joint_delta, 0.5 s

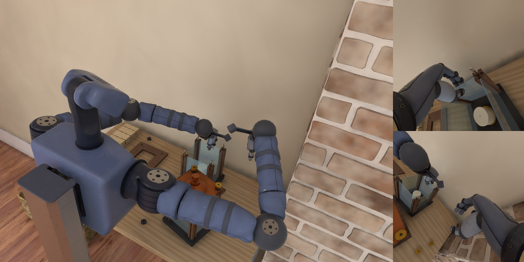R joints 81 85 -58 115 91 -71 12, 477 -365 1204, 5 2 -100, 94 33 6, 38, tips 15 21 124, 24 73 126, 6 74 126, -10 40 66, -21 39 59. L joints 84 -11 -95 60 45 -82 85, 618 -133 1021, 7 7 -100, -99 -15 -8, 1, tips 16 -37 124, 27 -52 125, 9 -54 126, -10 -44 56, -21 -38 54. Torso joints 779. Base. Camera -450 -606 1994, 71 36 -61, 51 -86 7

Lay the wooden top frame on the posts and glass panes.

R500500500500500500500501t500500500r500500500l501500499 L500500500500500500500551t499526500i499471501m499472499r500503505l500499504 B500500500
